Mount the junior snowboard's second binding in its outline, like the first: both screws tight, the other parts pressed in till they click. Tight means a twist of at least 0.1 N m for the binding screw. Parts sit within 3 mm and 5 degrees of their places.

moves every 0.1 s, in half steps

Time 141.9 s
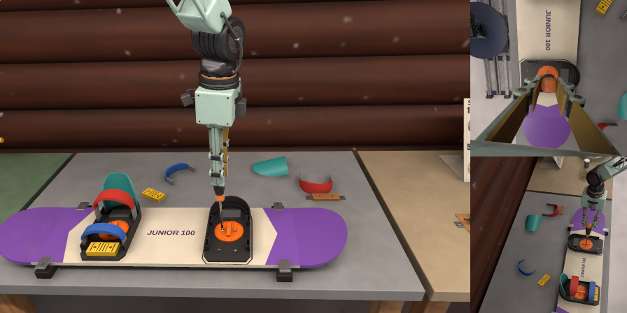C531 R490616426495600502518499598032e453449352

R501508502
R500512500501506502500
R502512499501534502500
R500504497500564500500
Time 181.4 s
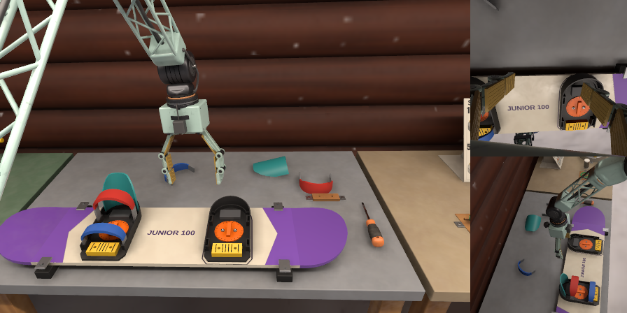C531 R468643461507599487596490475142e442474392

R467508568502564486500
R469510569503564485500
R468514567502564483500
R469516569504564482500
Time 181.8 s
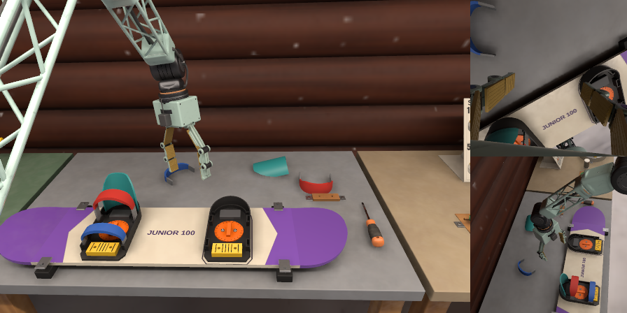C531 R461646475511598482573480435142e436483402

R468518567505564481500
R469516564508564481500
R470520566508562481500
R471522565508562481500
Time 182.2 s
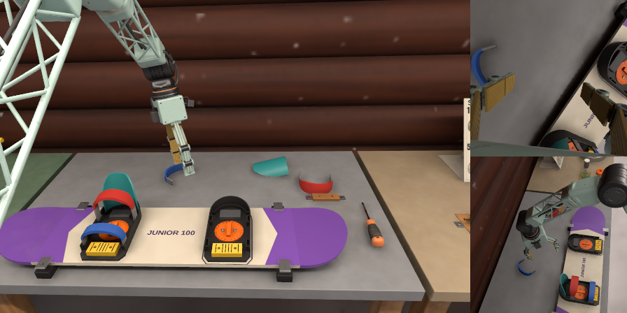C531 R455649489515597479533475409142e430494412

R469524564510562480500
R469526564511562479500
R469526564513562477500
R471528565513562477500
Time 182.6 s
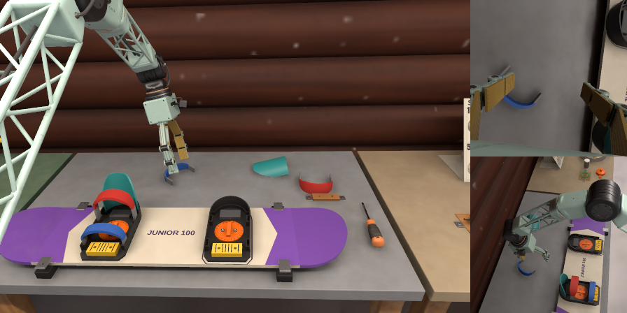C531 R448654502520595477485480403142e424507422

R472530562514562479500
R472532559516558478500
R476532554515552481500
R478526547514544482500
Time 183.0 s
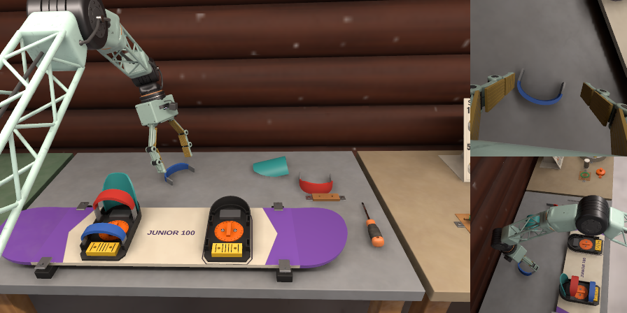C531 R443660514524594476446493416142e419522430

R487522535510532487500
R490516520508518491500
R496508508505508496500
hold
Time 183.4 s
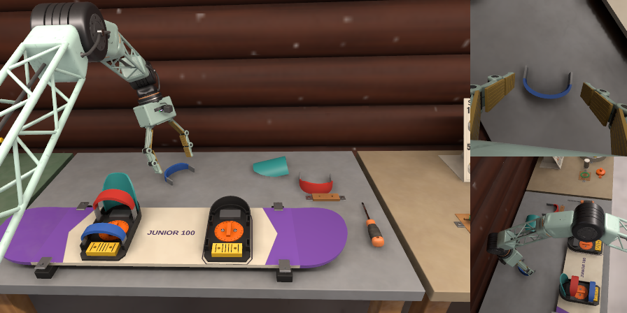C531 R441663518526593476435499424142e416530433

hold
R502498499
hold
R500502500
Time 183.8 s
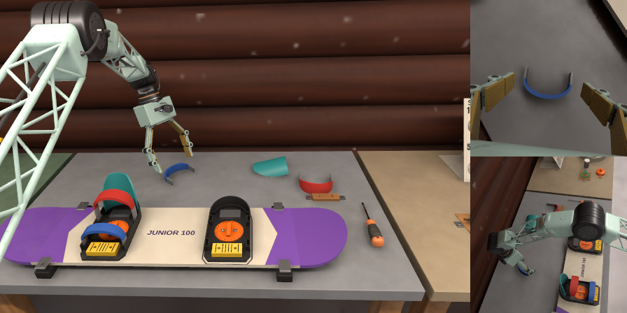C531 R441662518526594477435499424142e416529433

R501520502
R501538502502498499500
R501546502
R500534500
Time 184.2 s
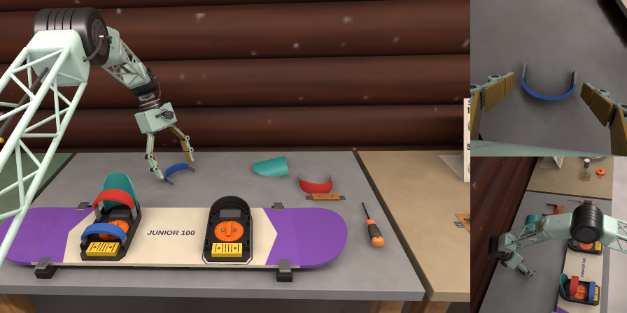C531 R441669518527594477436500423142e416532434

R500520500
hold
hold
R500498500501500502464
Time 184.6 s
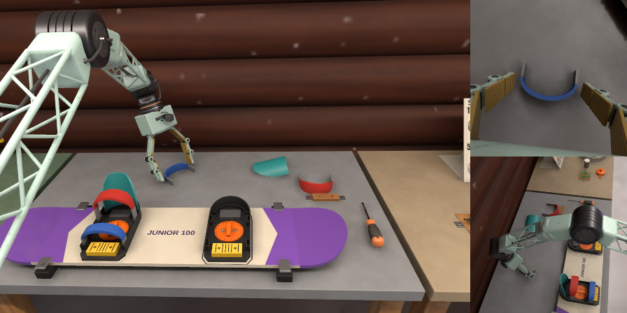C531 R441671518527594478436500423142e416533435

R500500500
hold
hold
hold
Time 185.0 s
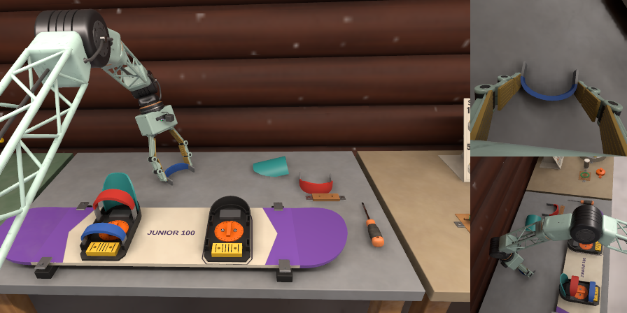C531 R441671518526594478436500423117e416533434

hold
R500498500
R500488500
R500476500
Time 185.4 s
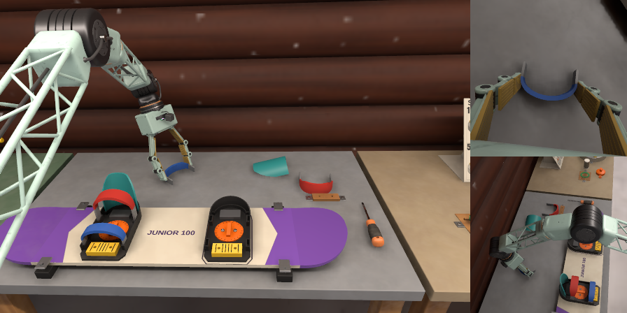C531 R441670518527594478436500423116e416533434

R500458500
R500448500
R501450502
R501464502
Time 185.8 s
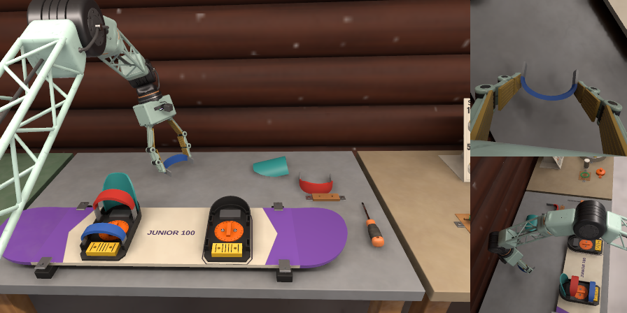C531 R441660518526594479436501423116e416527432

R500480500
hold
hold
hold
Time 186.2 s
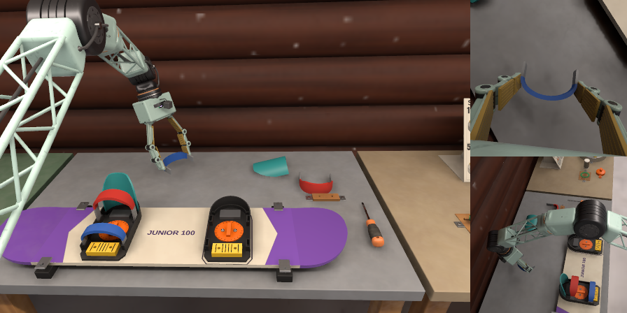C531 R441659518526594478436500423116e416526431

hold
R506494488496494501500
R515490473490486503500
R525482453482474509500
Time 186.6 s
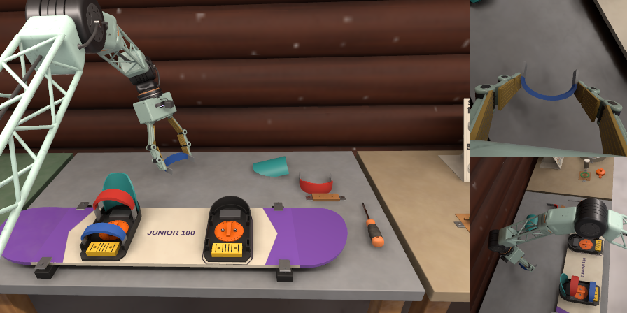C531 R443657515527593476441496419116e417524431

R531478438474466512500
R540474421467458516500
R545472410462452519500
R550474404460450523500
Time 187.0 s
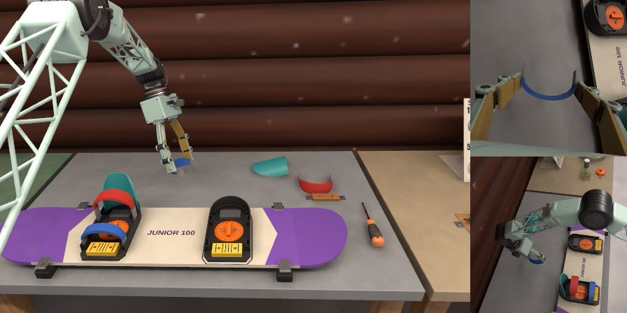C531 R450653501526591466467475409116e422517427

R550474404458452524500
R550474404456452528500
R549478402456452531500
R550478401458454534500
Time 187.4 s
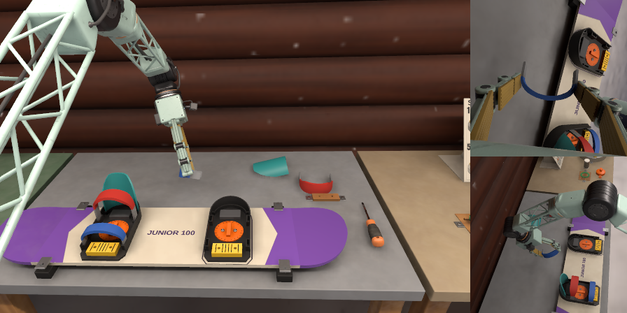C531 R462648478523583450512446417116e429512424

R549480402460458536500
R549482402459460539500
R550484404459460542500
R550486404461462545500
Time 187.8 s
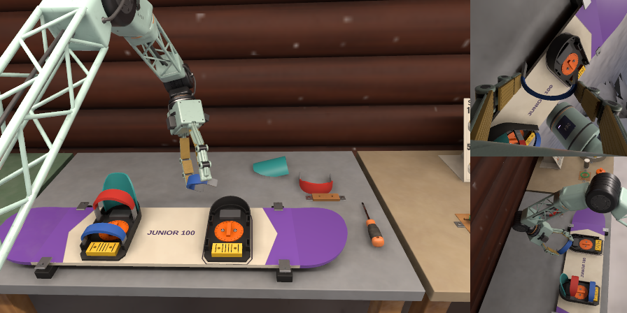C531 R472644459517574435551437442116e438510421

R548488405461466548500
R548490405463468551500
R548492405465470552500
R548492405466472554500
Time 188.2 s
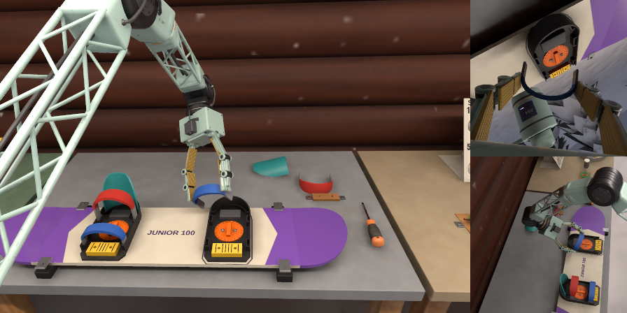C531 R481642439509562422583452471116e449511420

R548494405467476556500
R548496408469478559500
R548500411472482559500
R540510424476486551500
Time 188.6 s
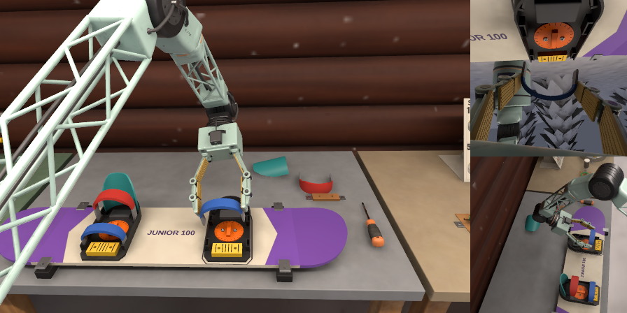C531 R491641421498548413599487491116e462515418

R531522438482490542500
R516536465488494524500
R507544487
R500534500
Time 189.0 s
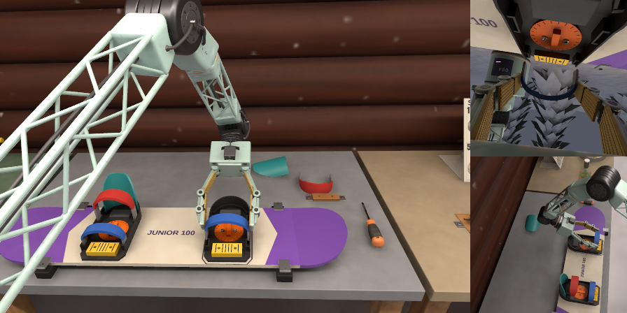C531 R494648414494541409600501494116e469523419

hold
hold
hold
R498508501
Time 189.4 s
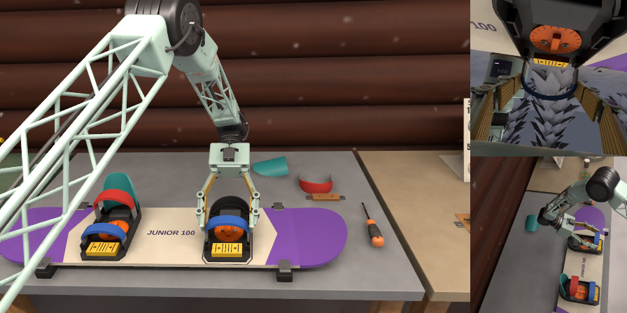C531 R494649414495542409600500495116e469524420

R500516503
R500522503498498501500
R500520500
R500518500
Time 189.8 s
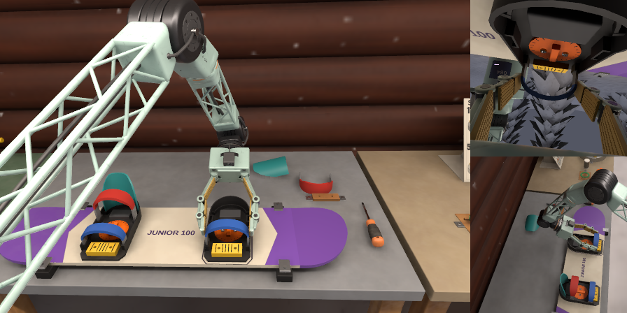C531 R494653415495541409600501495116e469528421

R500518500503500500500
R500514500
hold
hold
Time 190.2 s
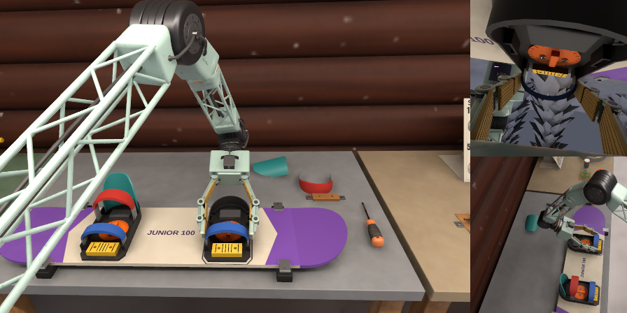C531 R494656415495542409600501495116e470529422

hold
R500504500
R500510500
R499512498
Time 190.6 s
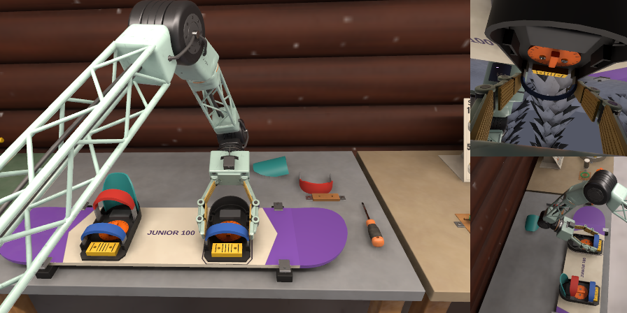C531 R494656414495542409600501495116e470529422

R500514497
R500516497
R500518497
hold
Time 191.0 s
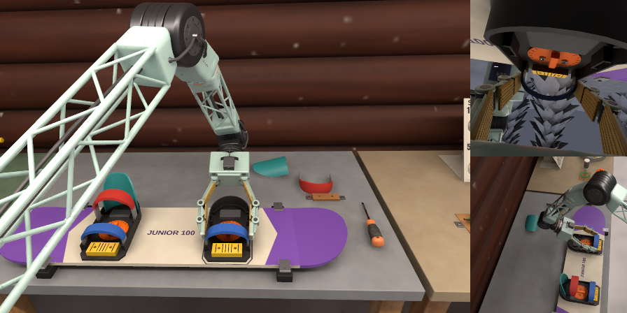C531 R494656414495541409600501495116e470530422

R500516497
R500512497
R500506500
R501500502
R500496503
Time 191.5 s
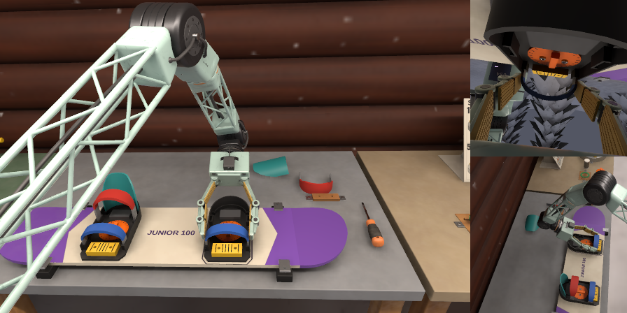C531 R494656414495541409600501495116e470530422

R500494503
hold
hold
R502494503500500500515
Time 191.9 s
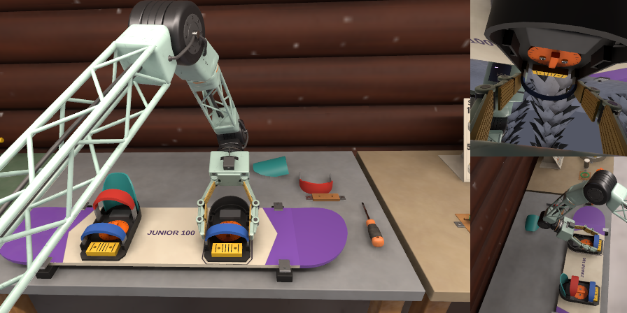C531 R494656414495542409600501495116e470529422

hold
hold
hold
R499490498
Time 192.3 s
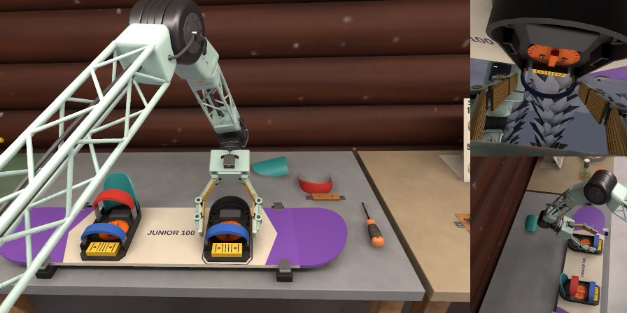C531 R494655415495542409600501495131e470529422

R499470498
R504446505503502500511
R513424513510504503500
R532430531526506505500
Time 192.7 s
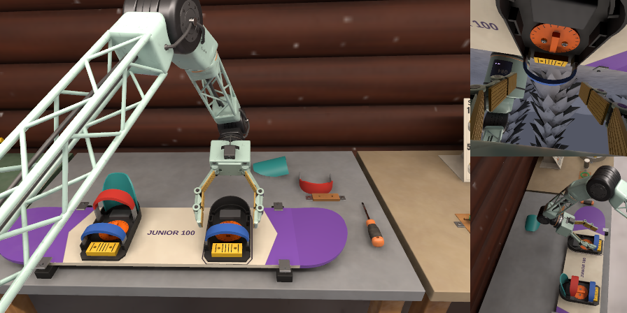C531 R495646416494544411600502494141e469521418

R554462554546512508500
R576494576560516509500
R590510588566516510500
R593512592569514508500
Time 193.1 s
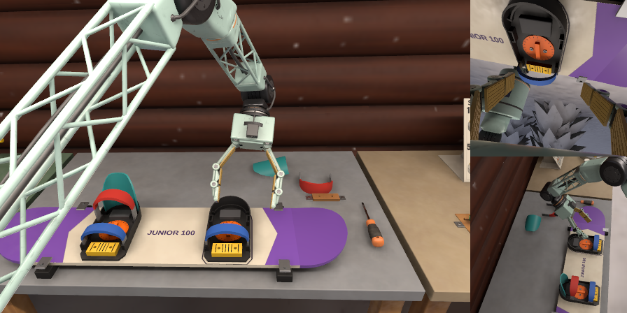C531 R509641430483573433599511488142e479506405

R595516594568512503500
R597518597567510499500
R597520597565510496500
R597522597562508493500
